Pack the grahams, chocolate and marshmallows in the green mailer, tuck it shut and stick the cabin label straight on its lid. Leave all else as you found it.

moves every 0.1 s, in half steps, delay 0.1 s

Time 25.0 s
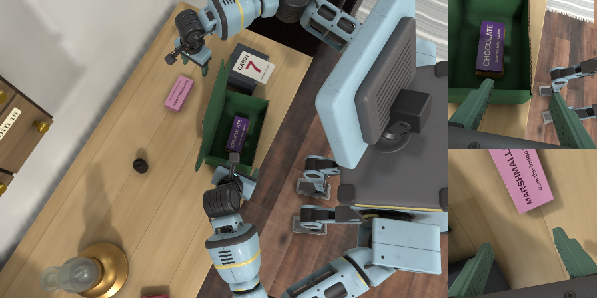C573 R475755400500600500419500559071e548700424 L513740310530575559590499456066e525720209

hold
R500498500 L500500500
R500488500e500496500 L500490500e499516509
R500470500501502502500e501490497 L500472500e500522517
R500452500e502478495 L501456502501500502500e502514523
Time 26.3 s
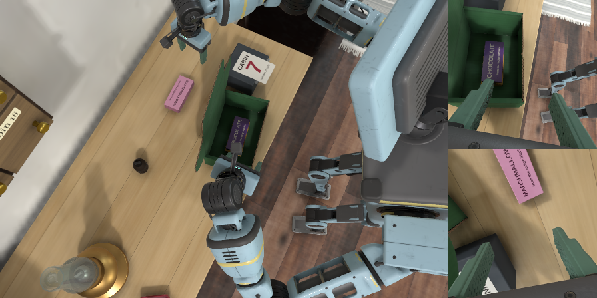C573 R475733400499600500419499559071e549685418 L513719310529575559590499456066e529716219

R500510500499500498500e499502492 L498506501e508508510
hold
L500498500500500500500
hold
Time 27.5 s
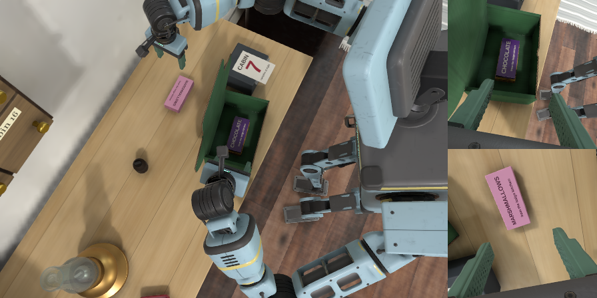C573 R452734392500600500412500547071e521685419 L502720308522575563595498469066e532717221

B514488522
hold
hold
hold
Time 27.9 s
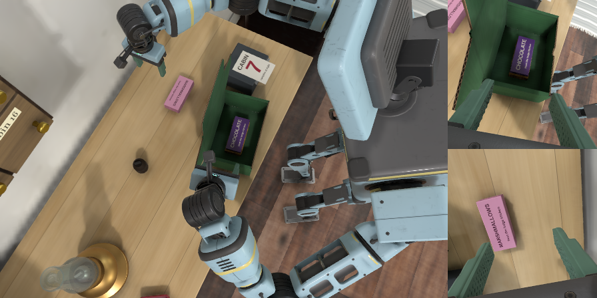C573 R443734387500600500409500543071e514685418 L498720306518575564597498475066e533717221

hold
hold
hold
hold
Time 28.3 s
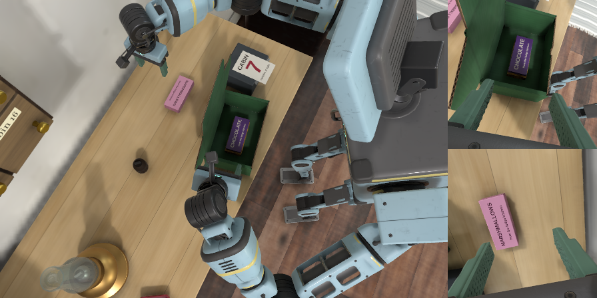C573 R444734387500600500410500543071e514685418 L499719306518575564597498474066e533717221

hold
R500500500
hold
R504510499500500500510
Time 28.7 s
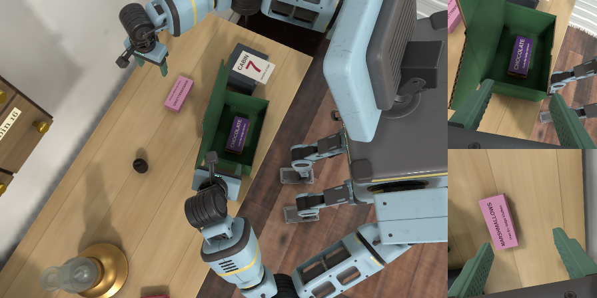C573 R444734387500600500410500543071e514685418 L499719306518575564597498474066e533717221

R512530498
R523558498
R533584496
R541602495500498500500
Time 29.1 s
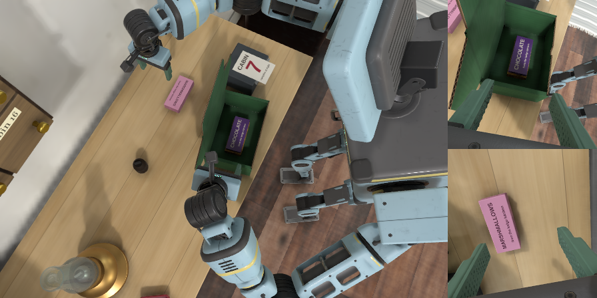C573 R448743386500600500410500543081e516691423 L499719306518575564597498474066e533717221

R543606494
R541596495
R530576495
R520550497
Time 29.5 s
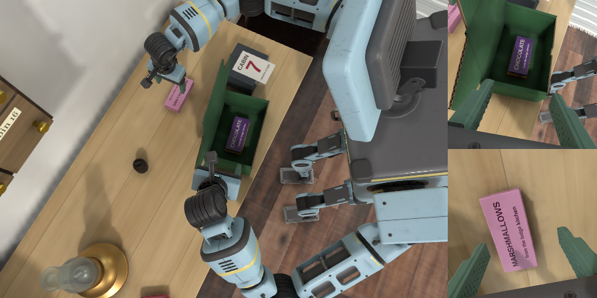C573 R456764385500600500409500542081e519701429 L499719306518575564597498474066e533717221

R508522499
R503506501
hold
hold
R500500500
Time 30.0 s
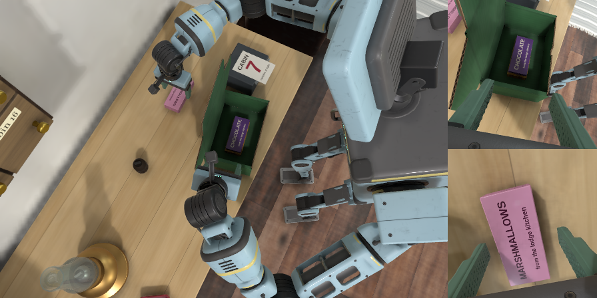C573 R458769385500600500409500542081e520702429 L499719306518575564597498474066e533717221

R502504499500498500500
R504510499
R504512499500498500500
R502510499
R502510499500500500493
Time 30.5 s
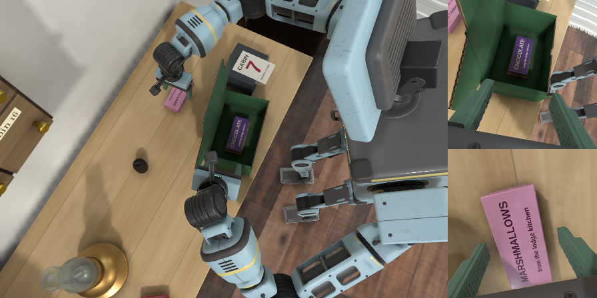C573 R459771385500600500409500541081e520703429 L499719306518575564597498474066e533717221

R502512499
R500512500500500500494
R500512500
R500512500
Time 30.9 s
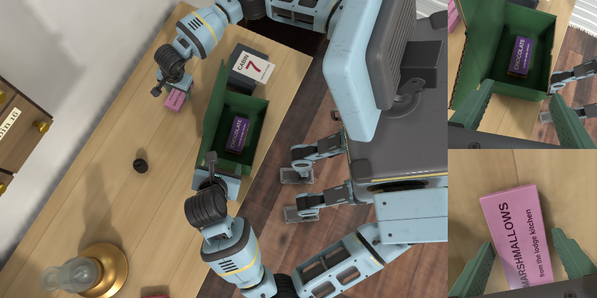C573 R459773385500600500409500541068e520704429 L499719306518575564597498474066e533717221

R500510500
hold
hold
R500498500500500500486
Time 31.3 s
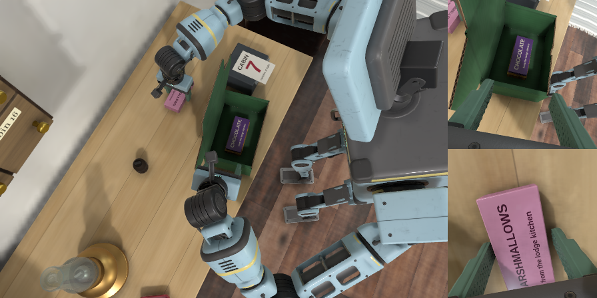C573 R459775385500600500409500541068e520705429 L499719306518575564597498474066e533717221

hold
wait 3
R500500500500500500497
hold
hold
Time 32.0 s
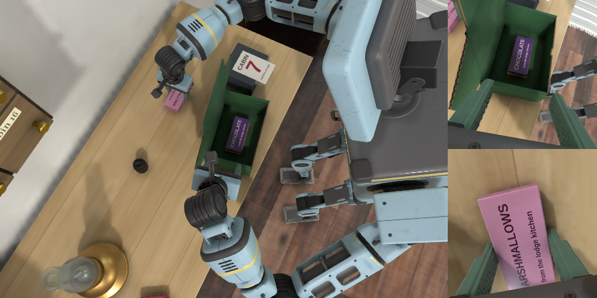C573 R459775385500600500409500541056e520705429 L499719306518575564597498474066e533717221

R500478500 L515498473
R497454499 L530494445
R490430491 L537490434
R478426483500498500500 L532494445
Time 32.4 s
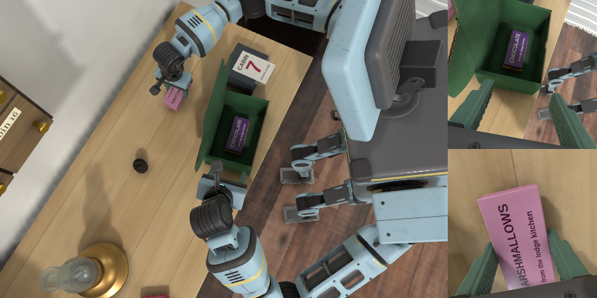C573 R459768385500600500409500541056e520703430 L503718299518575564597498475066e536717216

R454436469500496500500 L518496468
R437454458500494500500 L506500489
R444464461 L499500498
R464472473
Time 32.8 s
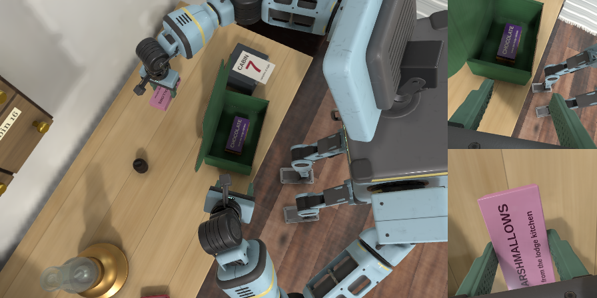C573 R447755377500600500407500538056e513696416 L506718293518575564597498475066e542717210

R483482489
R495494498
hold
hold
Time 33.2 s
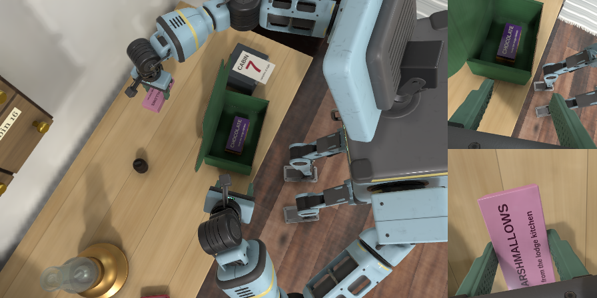C573 R445753375500600500407500538056e512695412 L506718293518575564597498474066e541717210

B499500500
B491497496
B478491489
B463486482
B453483477
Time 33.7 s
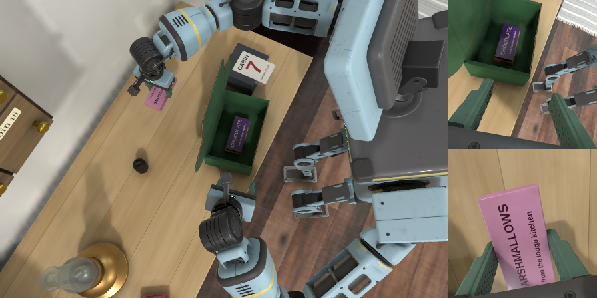C573 R449754378500600500408500539056e517695415 L508718295520575564596498473066e544717213

B449482476
B453483478
B463486482
B478491489
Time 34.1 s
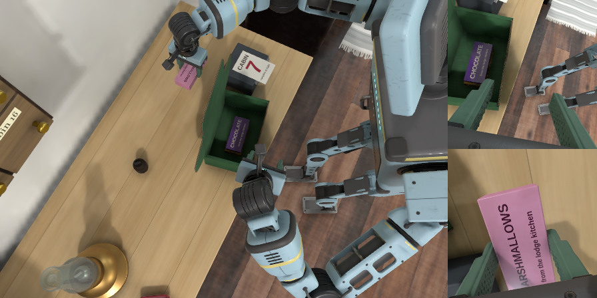C573 R474753398500600500411500545056e544695429 L529717311523575562594498467066e556717225

hold
hold
hold
hold
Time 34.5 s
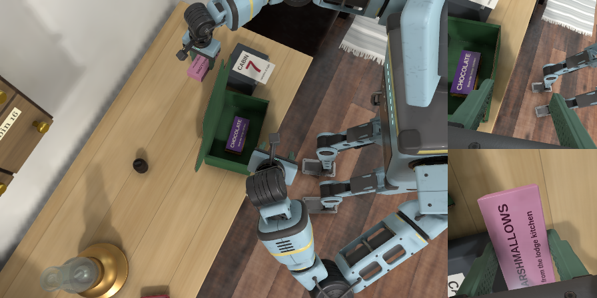C573 R481753403500600500412500547056e552695433 L533718315524575561594498465066e560717229

hold
hold
hold
hold
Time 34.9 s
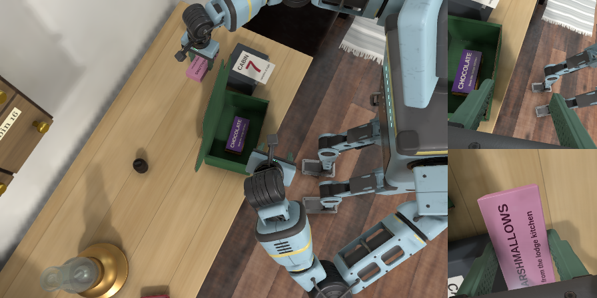C573 R481753403500600500412500547056e551695433 L533718315524575561594498465066e560717229

hold
hold
R513490517502498499500
R526480539505498496500
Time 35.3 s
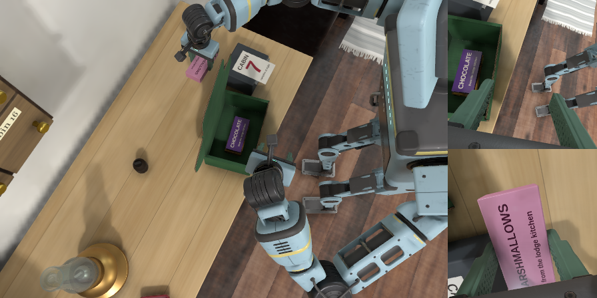C573 R481753403500600500412500547056e552695434 L533718315525575562594498465066e560717229

R544468569509498495500
R560460584510496494500
R584452573509494495500
R601450545506494493500
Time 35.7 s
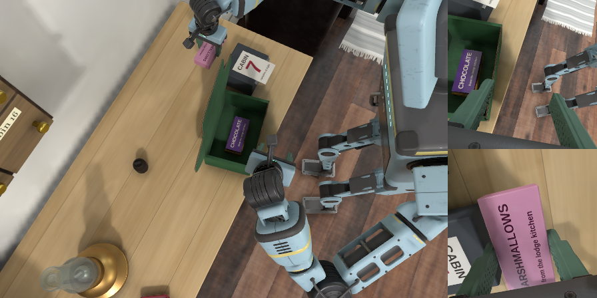C573 R491746418503600506410500545056e560690451 L533718315525575562594498465066e560717229

R611450509506494493500
R610454475504492494500
R603458445501492497500
R593464424499492498500
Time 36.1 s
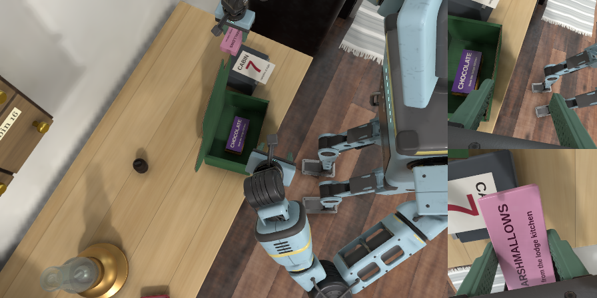C573 R514735418506599510408501540056e570687462 L533718315525575562594498465066e560717229

R577472406497492499500e489484487
R561476391496492500500e470484467
R538486381494492500500e454490447
R516496374492492501500e445496429
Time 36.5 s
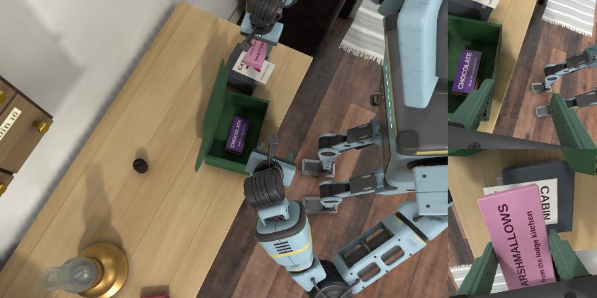C573 R529730397504600508406501534056e564684456 L533718315525575561594498465066e560717229

R492508372493494503500
R470516377493494503500
R456532386493494503500
R446540392493496505500
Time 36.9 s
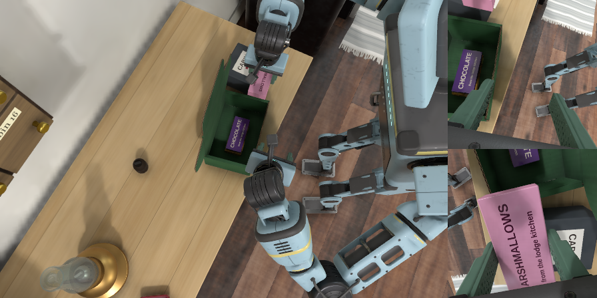C573 R527731374503600504405501530056e555685442 L533718315525575561594498465066e560717229

R443546397495498504500
R448548404496498501500
R461544421
R473534442499498503500
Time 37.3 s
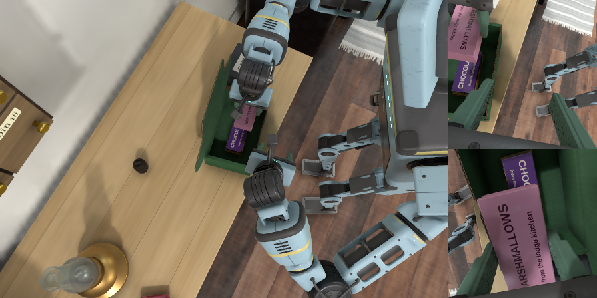C573 R515742350501600501404501528056e547691417 L533718314525575561594498465066e560717229

R487518471
R495506493
hold
hold
